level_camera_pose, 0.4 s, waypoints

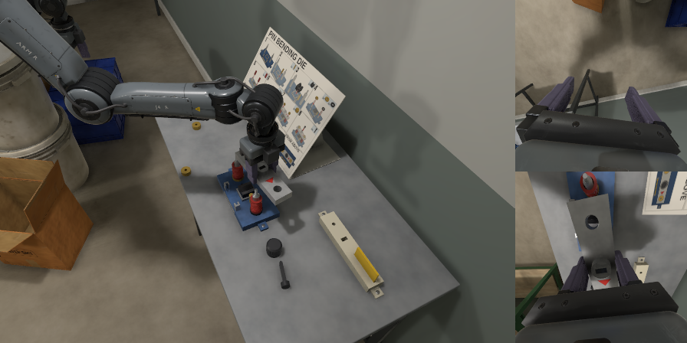R 8 650 552, 0 100 0, 83 0 55, 48. L -629 665 1076, 0 100 0, 1 0 100, 94. Base. Camera 818, 0 76 65, 100 1 0
R502663388500600500583500555048 L343666519500600500501500600094 B500500500

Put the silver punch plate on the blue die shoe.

R502662388500600500583500555037 B445496520
